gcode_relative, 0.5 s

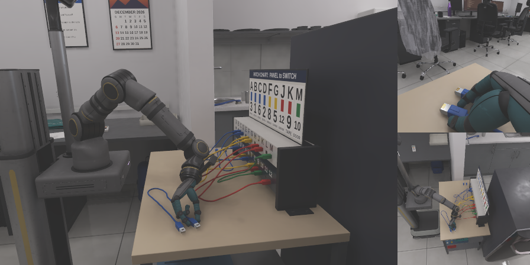R 410 -384 12, 30 -59 -75, -89 -46 0, 7, tips 13 26 104, 13 54 105, 6 36 62. Base. Camera 366 -1004 394, 10 97 -23, 99 -11 -3

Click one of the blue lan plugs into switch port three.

G91 G1 X0.0 Y0.0 Z0.0 A0.0 B0.0 C0.0 S0.0
M100 (thumb) 2.0 10.5 -3.3
M100 (index) 2.0 -12.2 -3.4
M100 (middle) 0.0 -0.1 -2.3
